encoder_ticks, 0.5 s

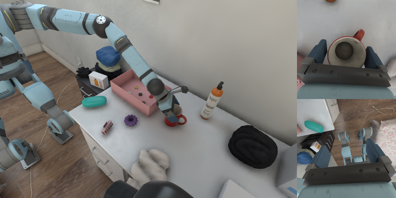R joints 103 9 -84 93 -76 97 -95, 508 63 337, 0 0 -100, 0 -100 0, 94. L joints 90 33 -120 46 77 -44 -121, 880 508 79, 53 31 -79, 50 -87 0, 94. Torso joints 177. Camera 1071 37 644, -43 56 -71, 76 65 6
3222,2149,1092,3103,1178,3154,972,94,3075,2421,686,2574,2925,1551,675,94,177

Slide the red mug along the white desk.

3222,2149,1092,3104,1178,3154,972,94,3074,2420,688,2570,2927,1551,673,88,177
